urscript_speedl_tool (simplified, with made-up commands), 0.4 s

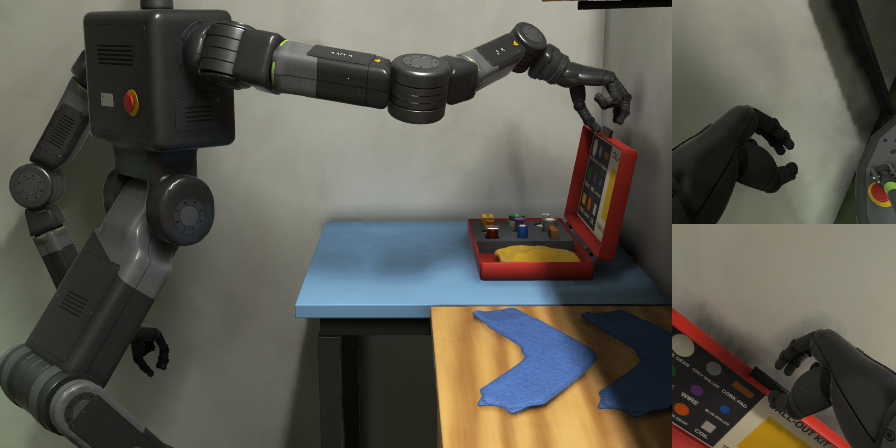R 506 213 1785, 37 93 2, 93 -37 6, 28, tips 15 25 125, 24 68 125, 6 68 125, -10 40 66, -21 39 60. L -435 786 2049, 18 96 21, -63 28 -72, 16, tips 15 -31 124, 23 -62 125, 7 -63 125, -10 -40 66, -21 -39 59. Base. Camera 1274, -1 22 98, 100 2 0

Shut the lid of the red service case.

right: speedl(in_tool([0.018, -0.123, -0.018, -0.04, 0.01, 0.00]), a=5)
right: rq_move(186)
right: set_thumb([0.000, 0.002, 0.000])
right: set_index([0.000, -0.003, 0.000])
right: set_middle([0.000, -0.002, 0.000])
right: set_ring([0.000, 0.000, 0.000])
right: set_little([0.000, 0.000, 0.000])
left: speedl(in_tool([0.001, 0.000, 0.000, 0.00, 0.00, 0.00]), a=5)
left: rq_move(211)
left: set_thumb([0.000, 0.000, 0.000])
left: set_index([0.000, 0.000, 0.000])
left: set_middle([0.000, 0.000, 0.000])
left: set_ring([0.000, 0.000, 0.000])
left: set_little([0.000, 0.000, 0.000])
set_base([0.000, 0.000, 0.000])
